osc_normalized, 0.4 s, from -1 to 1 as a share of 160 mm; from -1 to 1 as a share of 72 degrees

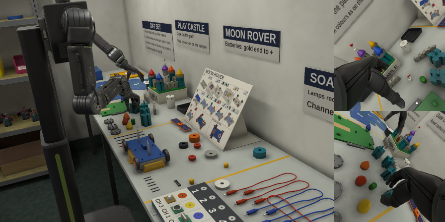R 296 57 898, 0 -1 -100, 75 66 -1, 31, tips 12 17 105, 20 61 105, 5 61 105, -8 34 55, -18 33 50. L 410 357 962, 0 0 -100, -98 18 0, 81, tips 13 10 103, 18 -89 104, 3 -90 105, -11 -90 102, -24 -88 86. Base. Camera -78 -1470 1451, 33 88 -35, 92 -38 -9

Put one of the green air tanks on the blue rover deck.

[0.023, 0.093, -0.178, 0.001, 0.004, 0.020, 0.22, 0.000, 0.000, 0.000, 0.000, 0.000, 0.000, 0.000, 0.000, 0.000, 0.000, 0.000, 0.000, 0.000, 0.000, 0.000, 0.000, -0.001, 0.001, 0.000, 0.000, 0.000, -1.00, 0.000, 0.000, 0.000, 0.000, 0.000, 0.000, 0.000, 0.000, 0.000, 0.000, 0.000, 0.000, 0.000, 0.000, 0.000, 0.000, 0.000, 0.000]
